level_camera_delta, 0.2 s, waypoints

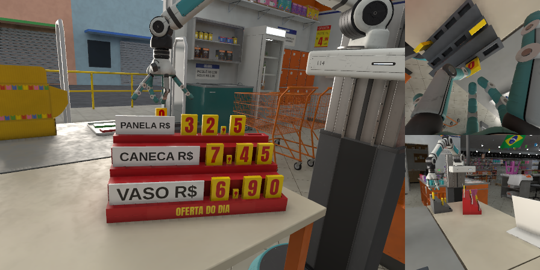R -151 122 939, 1 100 0, -52 0 85, 22, tips 0 -19 147, 113 -36 129, 11 15 147, -11 15 146, -111 -36 131. Base. Camera 338, 1 26 97, 100 -6 0

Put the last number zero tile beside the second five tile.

R500503500500500500501t500501500i500500500m500500500r500500500l498499498 B500500500
